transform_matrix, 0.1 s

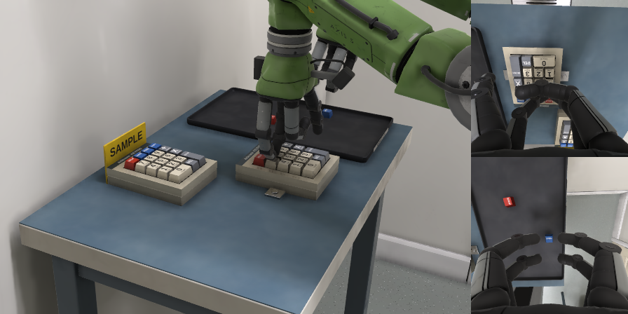R 442 -215 62, 15 0 -99, -1 -100 0, 24, tips 18 -20 131, 18 20 131, -18 20 130, -18 -20 131. L 412 65 56, -2 0 -100, 1 100 0, 44, tips 18 -29 103, 18 -90 138, -18 -7 147, -18 7 147. Base. Camera 126 842 452, 38 -81 -44, -90 -44 2
right matrix: 0.989 -0.007 0.147 0.442 -0.007 -1.000 0.002 -0.215 0.147 -0.003 -0.989 0.062; gripper: 0.024; thumb: 0.018 -0.020 0.131; index: 0.018 0.020 0.131; middle: -0.018 0.020 0.130; ring: -0.018 -0.020 0.131
left matrix: -1.000 0.008 -0.020 0.412 0.008 1.000 0.001 0.065 0.020 0.001 -1.000 0.056; gripper: 0.044; thumb: 0.018 -0.029 0.103; index: 0.018 -0.090 0.138; middle: -0.018 -0.007 0.147; ring: -0.018 0.007 0.147
base: 0.000 0.000 0.000

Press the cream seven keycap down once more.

right matrix: 0.989 -0.007 0.148 0.443 -0.007 -1.000 0.001 -0.215 0.148 -0.002 -0.989 0.062; ring: -0.018 -0.021 0.131
left matrix: -1.000 0.009 -0.029 0.430 0.009 1.000 0.001 0.065 0.029 0.000 -1.000 0.063; middle: -0.018 -0.004 0.147; ring: -0.018 0.004 0.147
